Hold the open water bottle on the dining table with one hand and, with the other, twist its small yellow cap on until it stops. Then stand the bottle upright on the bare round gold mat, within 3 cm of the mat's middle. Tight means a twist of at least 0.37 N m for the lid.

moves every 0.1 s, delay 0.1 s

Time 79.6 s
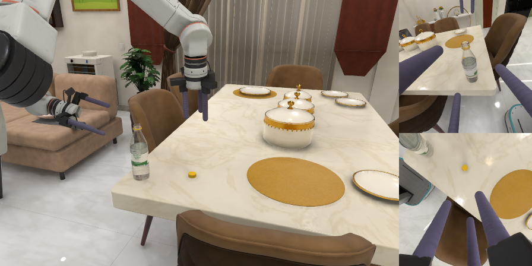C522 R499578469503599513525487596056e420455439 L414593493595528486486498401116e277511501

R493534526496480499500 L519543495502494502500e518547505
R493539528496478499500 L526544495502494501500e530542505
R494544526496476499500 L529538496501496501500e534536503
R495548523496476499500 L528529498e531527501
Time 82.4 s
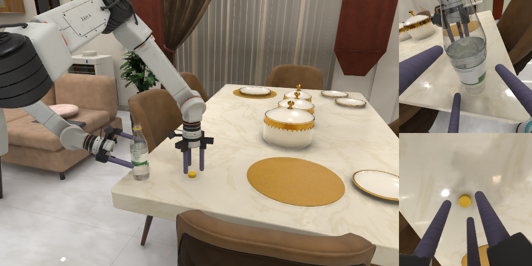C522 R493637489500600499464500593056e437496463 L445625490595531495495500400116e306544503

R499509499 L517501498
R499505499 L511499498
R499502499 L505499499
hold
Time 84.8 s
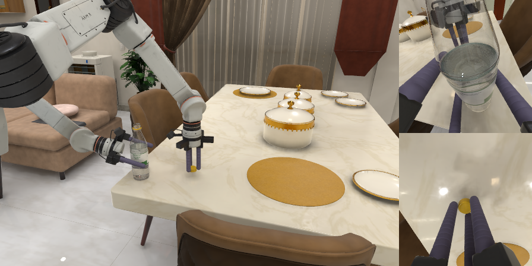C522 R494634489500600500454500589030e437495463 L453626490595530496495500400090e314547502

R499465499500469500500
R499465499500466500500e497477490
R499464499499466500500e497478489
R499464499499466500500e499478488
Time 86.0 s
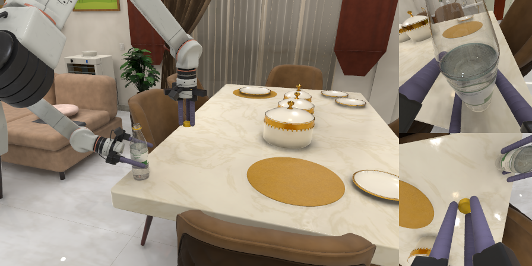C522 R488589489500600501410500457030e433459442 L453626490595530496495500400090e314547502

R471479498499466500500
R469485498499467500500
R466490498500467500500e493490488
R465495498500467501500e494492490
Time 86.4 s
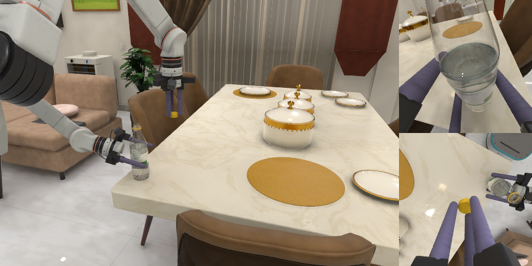C522 R476581488500600500444500417030e429451433 L453626490595530496495500400090e314547502

R465498498500467501500
R465500497500467500500
R465500497500466500500
R465500497500467500500
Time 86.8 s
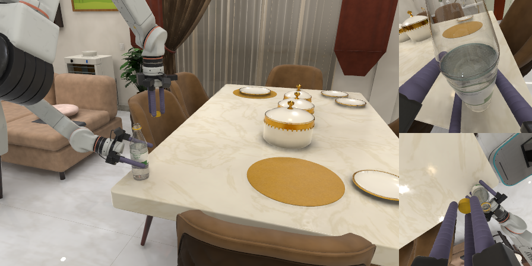C522 R461581487500600500493500400030e427446427 L453626490595530495495500400090e314547502

R466500498500469500500e499498496
R469501498500474501500e499499499
R475500498500480501500
R486499498500489500500
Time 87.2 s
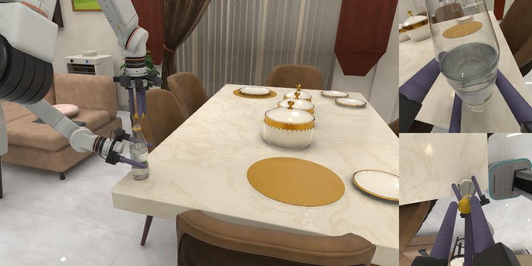C522 R447581487500600500536500407030e426444424 L453625490595530496495500400090e314547502

R495499498
hold
hold
hold
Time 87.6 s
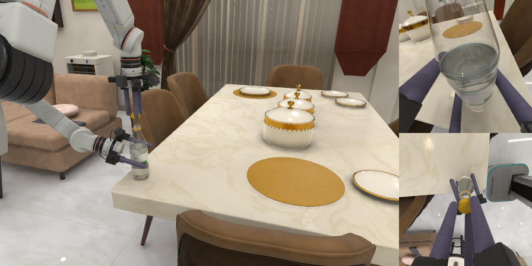C522 R444581487500600500542500409030e426444423 L453626490595530496495500400090e314547502

hold
hold
hold
hold
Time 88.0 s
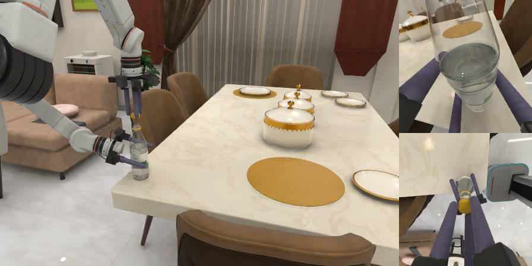C522 R444581487500600500542500409030e426444423 L453626490595530496495500400090e314547502

R500506500
R500513500
R500515500
R500513499
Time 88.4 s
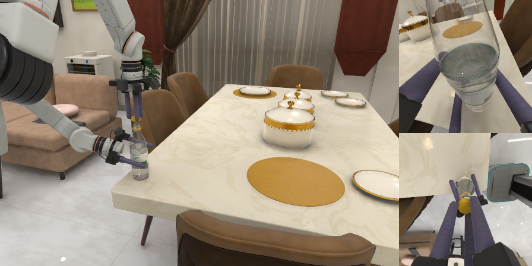C522 R445585487500600500542500409030e427445425 L453626490595530496495500400090e314547502

R500510499
R499507498
R499505499
R499503500
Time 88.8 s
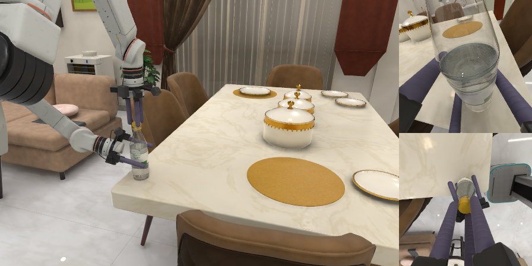C522 R445590487500600500542500409030e428447429 L453626490595531496495500400090e314547502

R499502499
hold
hold
hold
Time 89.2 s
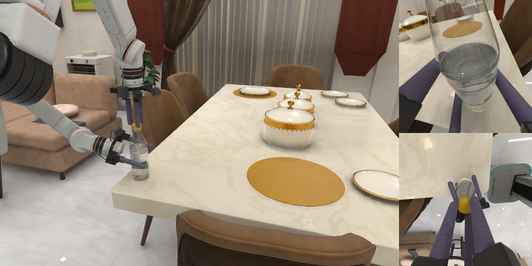C522 R445590487500600500542500409030e428448429 L453626490595531496495500400090e314547502

R499502499500513500500
R499502499500529500500
R499502499500541500500e476506511
R499502499500549500500
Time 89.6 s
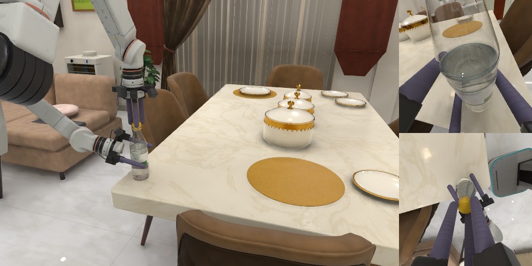C522 R445590487500600500514500401030e425448430 L453626490595531495495500400090e314547502

R498502499500552500500
R498502499500552500500e472510512
R499502500500546500500e481508510
R499501500501539500500e493505506
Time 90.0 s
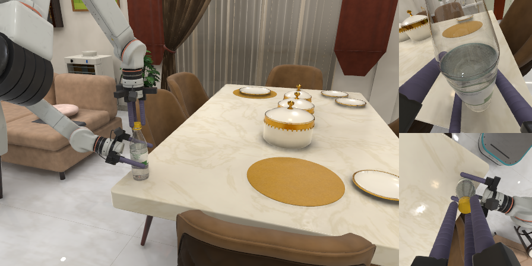C522 R445590487500600500441500420030e412450433 L453626490595531495495500400090e314547502

R499501499501536500500e500503504
R499501499501536500500e503503504
R499501499501535500500e502503504
R499501500501535500500e503503504
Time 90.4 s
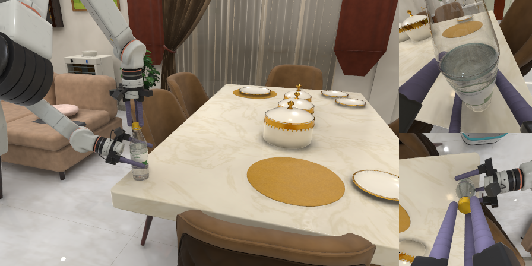C522 R445590487500600500407500463030e410451434 L453626490595531495495500400090e314547502

R499501500501536500500e503503504
R499501500501536500500e502503504
R499501499501535500500e502503503
R499501499501535500500e503503503
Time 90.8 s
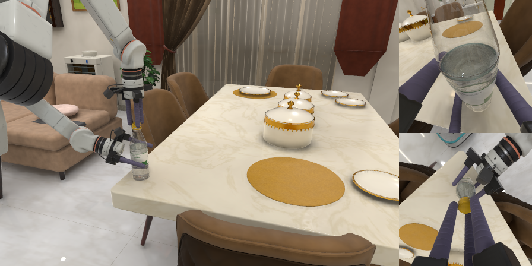C522 R445590487500600499401500516030e409451434 L453626490595531495495500400090e314547502

R499501500501536500500e502503504
R499501500501536500500e501503504
R499500500501535500500e502502503
R499500500501535500500e502502503
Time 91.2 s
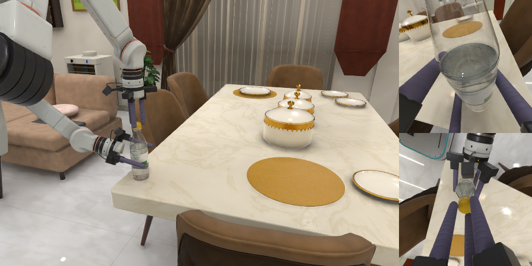C522 R445591487500600499424500565030e409451434 L453626490595531495495500400090e314547502

R499501500501536500500e502502503
R499501499501536500500e503502503
R500500499501535500500e506501502
R500500500501535500500e505502503
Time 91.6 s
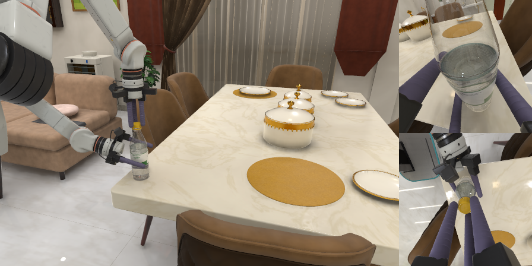C522 R445591487500600499468500595030e409451434 L453626490595531495495500400090e314547502

R499500500501536499500e503502503
R499500500500536499500e502502503
R499500499501535500500e500503504
R499500499501535500500e500503503
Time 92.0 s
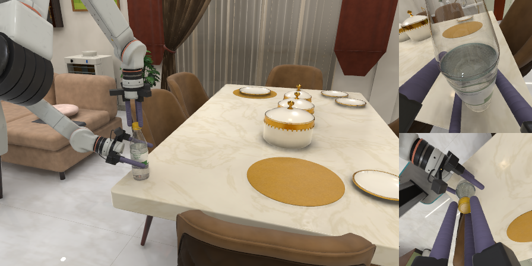C522 R445591487500600499522501598030e411451434 L453626490595531495495499400090e314547502

R499500499500536499500e501503503
R499500500500536499500e500503504
R500500500500535500500e501503504
R500500499500534500500e498504504
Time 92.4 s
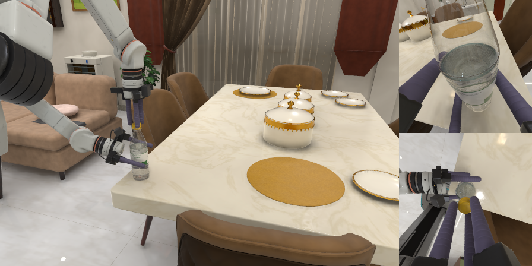C522 R445591487500600500569500572030e411451434 L453626490595530495495499400090e314547502

R499500499500531499500e500502503
R499500499500527499500e505501502
R499500500501521500500
R500500500501516500500
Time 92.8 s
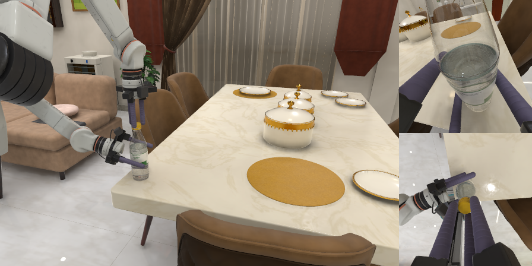C522 R445591487500600499592500539030e412450433 L453626489595531493493499400090e314547502

R500500500500511500500
hold
hold
L500498502502497499517
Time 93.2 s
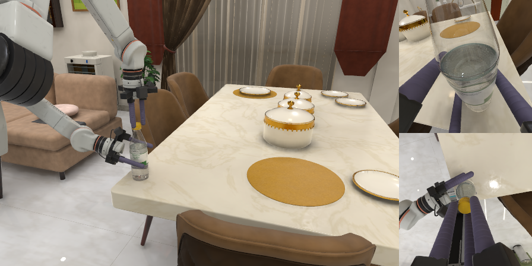C522 R445591487499600499595501531030e411451434 L453626489595531492492498400090e314547502

hold
hold
hold
L496500501
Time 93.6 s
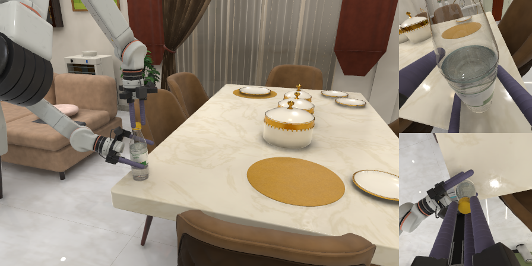C522 R445591487499600500596501528030e411451434 L453625489595530494494500400107e314547502

L487497500
R500498499 L478494501
R500493499 L469490501
R503488499 L464486501500500502500e471478506
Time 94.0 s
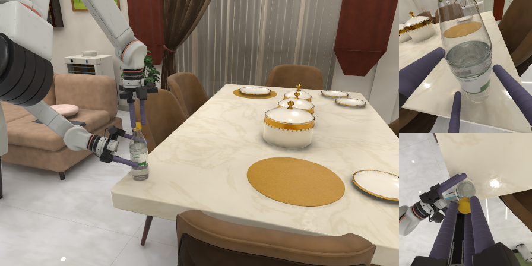C522 R445591487499600499596501528030e411451434 L446624490595530495495500400107e309545503

R510484498 L464483500500500507500e476466506
R518484497 L467482499501500510500e481457505
R526486497501500499500 L473482499501500512500e492452503
R532491497 L476482500501501512500e499446500
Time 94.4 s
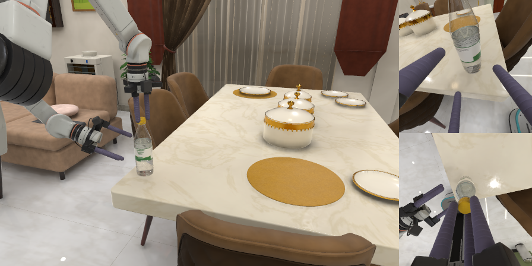C522 R451585486500600500596500528030e412449431 L430617491591541496496500400107e298531505

R539495497 L478481499501501511500e502446497
R545497496500500499500 L481483499500500510500e504454494
R550496496501500498500 L487487500500500507500
R551497495501500498500 L494493499
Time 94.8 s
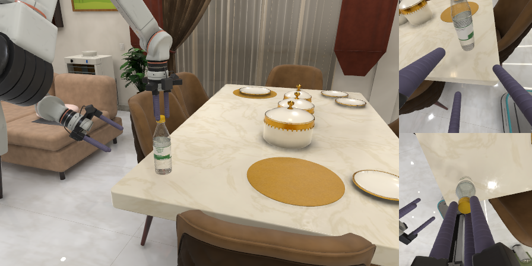C522 R469584486500600500596500528030e422449432 L421609491584554497496500400107e298507504

R551497496
R550497496501500498500e534509503
R550497496
R551496495501500498500
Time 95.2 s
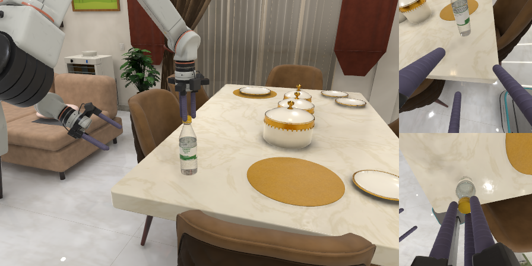C522 R492583484502600501596498528030e436452433 L420608491583555496496500400107e298503503

R551496495 L499499499
R550496496501500498500
R549497496
R550497496501500498500
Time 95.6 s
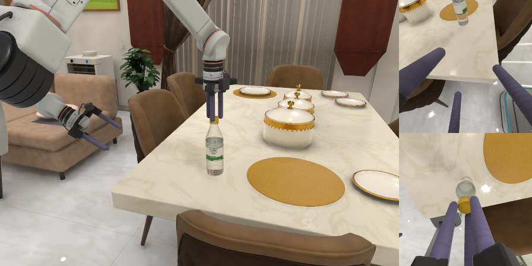C522 R516583483503600502596496528030e450458433 L420609491583555496496500400107e298503503

R550497496
R549496496501501498500
R550496496
R550496496502500498500
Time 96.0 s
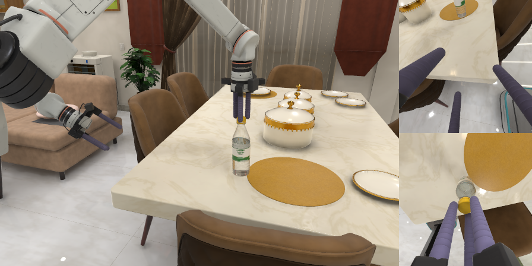C522 R539583481504600502596495527030e464466432 L420609491583555496496500400107e298503503

R549496496
R549496496501500497500
R546497497
R540499498501500498500
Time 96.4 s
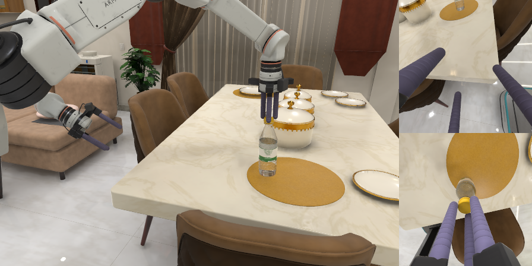C522 R562583480506600503596493527030e478478430 L420609491583555496496500400107e298503503

R535500499
R528503500
R522506501
R516508501
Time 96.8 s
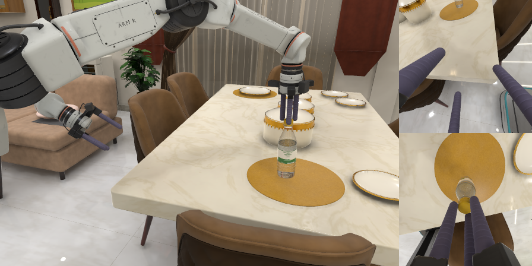C522 R577585480507600504596493527030e488495429 L420609491583555496496500400107e298503503

R511509501
R506507502
R501504501
R498500499
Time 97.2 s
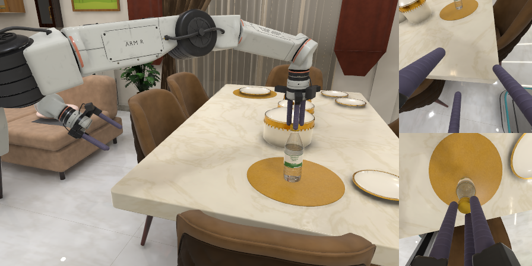C522 R583590481507600504596492527030e493511428 L421609491583555496496500400107e298503503

hold
hold
hold
L499499499500500501500
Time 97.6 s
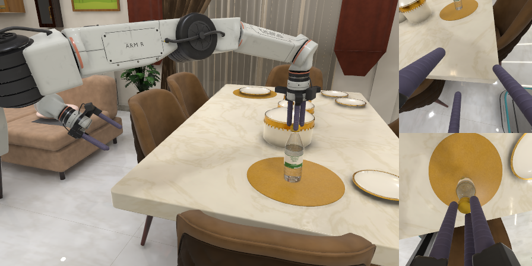C522 R583590481507600504596492527030e494513428 L420609491583555496496500400107e298504503

R497499498500500500540
hold
hold
hold
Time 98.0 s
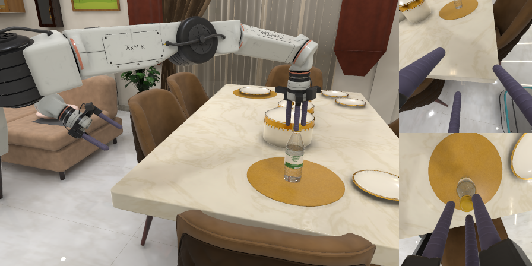C522 R583590481507600504596492527055e494515428 L420609491583556496496500400107e299503503

hold
hold
R496495498
R495485498
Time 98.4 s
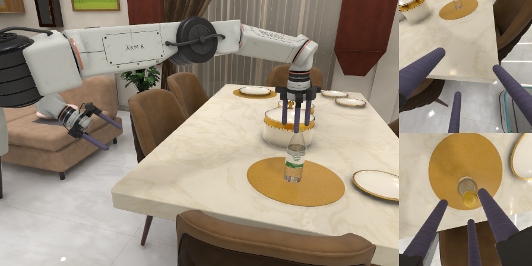C522 R583590481507600504596492527070e494515428 L420609491583556496496500400107e299503503

R494477498501500499500
R493479497502500497500
R492485495502500496500
R492488495502500496500
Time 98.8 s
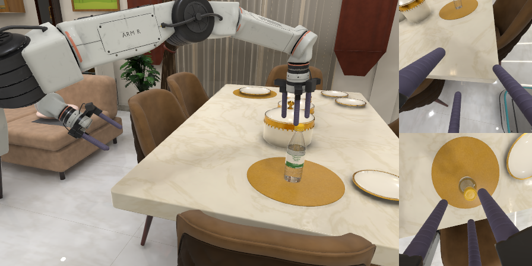C522 R582583481510599506596489527070e492503428 L420609491583556496495500400107e299503503

R493489495502500496500
R493490495503500496500
R493489495503500495500
R490488494503500494500
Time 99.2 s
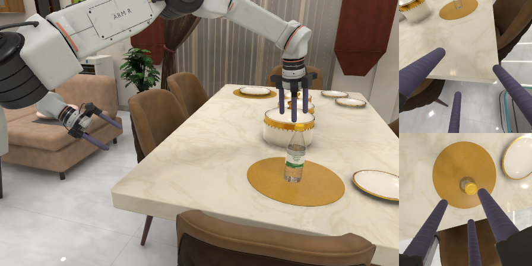C522 R579579479516598511595482526070e487488426 L421609491583556496495500400107e299503503

R487489492504500493500
R485489491504500492500
R484489491504500492500
R484489490505500492500
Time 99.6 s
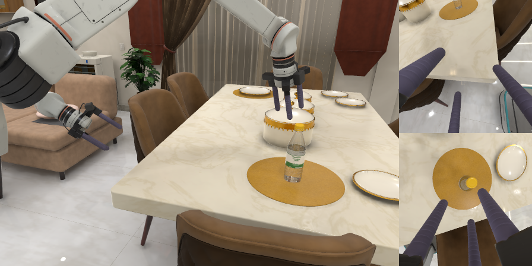C522 R574574476527595517592470525070e479473424 L420609491583556496495500400107e299503503

R486490490504500493500
R491493494502500496500
R496497498
hold
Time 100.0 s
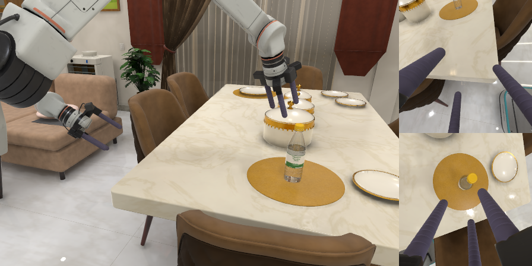C522 R569571473535591521589461523070e472463420 L420608491583556496495500400107e299503503

hold
hold
hold
hold
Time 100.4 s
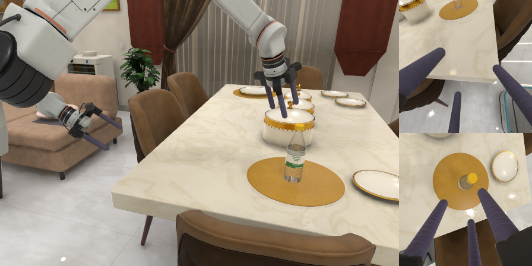C522 R570572473535591521589461523070e472463420 L420609491583556496495500400107e299503503

hold
hold
hold
hold
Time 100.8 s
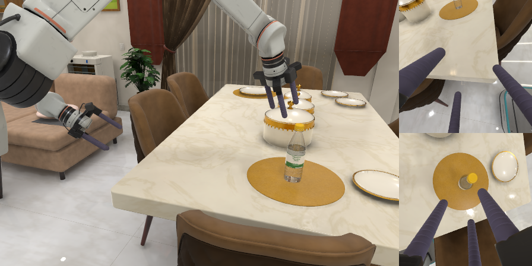C522 R570571473535591521589461523070e472463420 L420609491583556496496500400107e299503503

hold
hold
hold
hold
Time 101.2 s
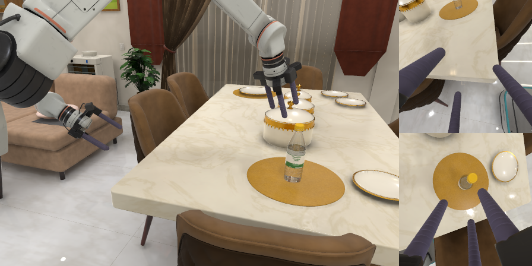C522 R570571473535591521589461523070e472463420 L420609491583556496495500400107e299503503

done
